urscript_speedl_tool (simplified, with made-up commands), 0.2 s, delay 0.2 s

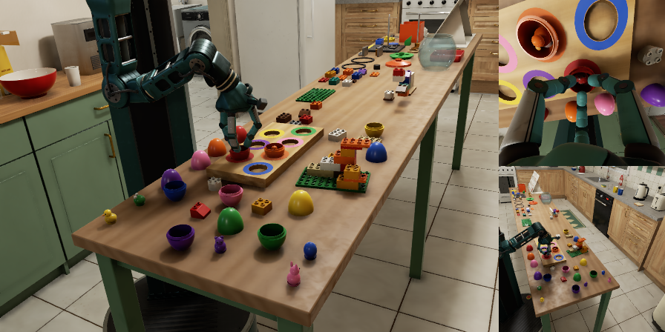R -60 424 1073, 0 100 0, -96 0 -28, 24, tips 0 -19 152, 17 10 152, -18 10 152. Base. Camera 487, -3 41 91, 100 8 0

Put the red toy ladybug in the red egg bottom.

speedl(in_tool([-0.001, 0.001, -0.072, 0.00, 0.00, 0.00]), a=5)
rq_move(201)
set_thumb([0.000, 0.000, 0.000])
set_index([0.005, 0.003, 0.000])
set_middle([0.000, 0.000, 0.000])
set_base([0.000, 0.000, 0.00])
